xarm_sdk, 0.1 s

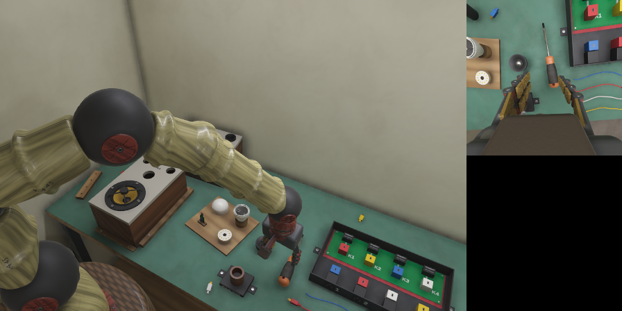R 507 -248 103, 21 4 -98, 3 -100 -3, 65. Base. Camera -31 -477 954, 61 45 -65, 59 -81 0
arm.set_servo_cartesian([506.7, -247.9, 102.9, -178.0, -12.3, 1.3])
arm.set_gripper_position(420)
base.move(0.0, 0.0, 0.0)

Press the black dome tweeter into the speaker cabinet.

arm.set_servo_cartesian([530.4, -206.4, 104.9, -178.0, -8.3, -5.2])
arm.set_gripper_position(488)
base.move(0.0, -0.1, 0.0)
